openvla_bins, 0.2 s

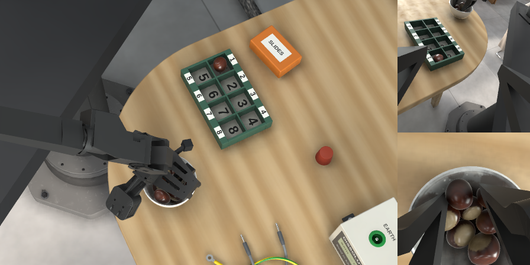R -39 74 1221, 27 23 93, 74 58 -36, 31. L 53 -352 1223, -27 96 4, -96 -27 3, 66. Camera 1199, 3 -38 -92

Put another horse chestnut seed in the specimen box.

128 128 130 128 128 128 92 128 128 128 128 128 128 255
